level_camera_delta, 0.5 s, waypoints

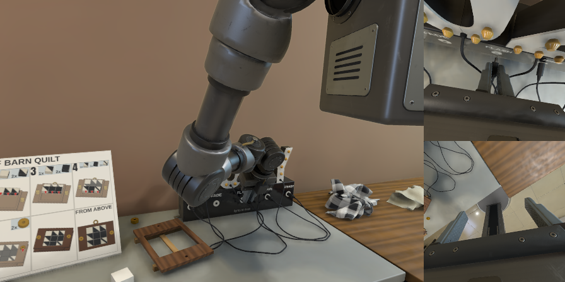R 465 21 651, 0 100 0, 100 0 -4, 110. L 131 358 852, -18 87 47, 94 0 34, 11. Camera 432, 0 19 98, 100 -2 0

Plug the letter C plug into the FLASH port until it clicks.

R500500500 L500511502500500500489
